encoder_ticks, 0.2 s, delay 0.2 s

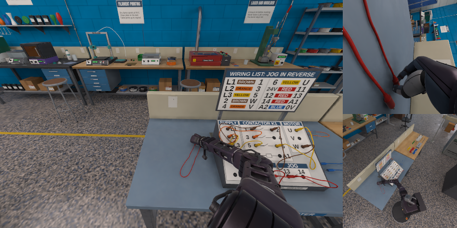R joints 1 60 -18 60 62 -8 -43, 435 -595 12, 23 -59 -78, 95 30 6, 1, tips 12 30 104, 14 50 106, 6 37 55, -8 34 50, -17 33 45. Torso joints 782. Base. Head -43 35. Camera 114 -63 670, 60 -56 -58, -69 -73 0
2059,2735,1845,2734,2756,1953,1564,1,12,30,104,14,50,106,6,37,55,-8,34,50,-17,33,45,782,0,0,2048,1556,2447

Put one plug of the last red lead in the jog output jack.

1889,2790,2080,2919,2635,1834,1724,0,14,40,101,15,37,101,6,37,53,-9,35,47,-18,34,43,782,0,0,2048,1558,2448
